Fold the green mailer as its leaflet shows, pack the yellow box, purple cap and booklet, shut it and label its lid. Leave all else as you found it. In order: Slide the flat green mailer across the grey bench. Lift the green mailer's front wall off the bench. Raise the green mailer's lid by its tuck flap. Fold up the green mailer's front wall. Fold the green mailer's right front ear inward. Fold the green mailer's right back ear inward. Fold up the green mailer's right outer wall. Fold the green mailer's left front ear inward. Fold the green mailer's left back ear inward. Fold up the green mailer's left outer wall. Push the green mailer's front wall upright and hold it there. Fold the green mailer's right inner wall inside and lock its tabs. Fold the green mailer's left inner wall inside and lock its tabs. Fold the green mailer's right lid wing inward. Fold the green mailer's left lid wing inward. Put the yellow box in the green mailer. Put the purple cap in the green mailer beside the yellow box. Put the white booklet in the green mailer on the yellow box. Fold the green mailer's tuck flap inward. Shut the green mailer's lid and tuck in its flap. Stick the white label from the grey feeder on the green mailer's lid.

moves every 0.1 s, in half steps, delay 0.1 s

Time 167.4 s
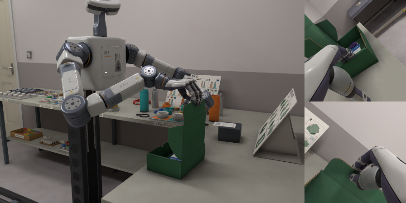C512 R540553504557579478574439472000t517543623i521555626m507553625r488550622l472552610e424559491 L540603545485595473552531580096t515512623i521397625m504394626r487393621l472396602e540543650

R496514503486502462500r501493496l504495498 Li500511502
R496518501486502460500m502490495l504495498
R495524503488502460500
R491530506488500462500e457572580 Lm501510502
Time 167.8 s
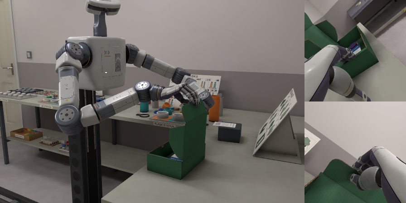C512 R539554505576558470555419480000t516543623i521556626m503553625r488551622l473554610e415570498 L540603545485595473551531580096t515512623i521399625m504395626r487393621l472396602e540543650

R485538509489500465500t504536479m501489494l502495498e458572596
R484546509492502469500e464572615
R484556509495502475500e469558608 Lm501509501
R485562509496502480500e473534569
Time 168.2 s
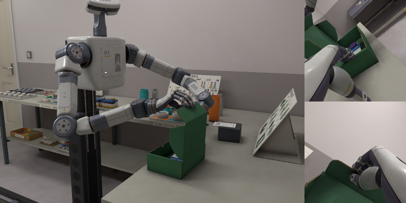C512 R535558508587536466534407488000t516543623i521555626m502553625r488552622l474553609e406583515 L540603545485595473551531580096t515512623i521399625m504395626r487393621l472396602e540543650

R491558506499502486500t504535480l500498499 Lm501509501
R496550501500500490500
R500540498t505538478i498479489r501492496l498501500 Lm501508502
R504534497504500499500
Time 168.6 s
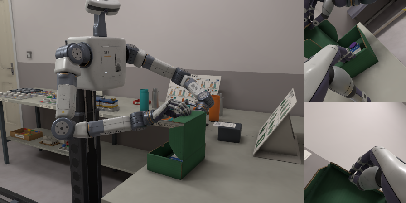C512 R532566510590525464524403493000t515540624i521553625m502554625r488552622l474550608e401587523 L540603545485595473551530580096t515512623i520399625m503395625r487393621l472396602e540543649

R505530495
Lm502508502
R509526492507498505500 Lm502507502
hold
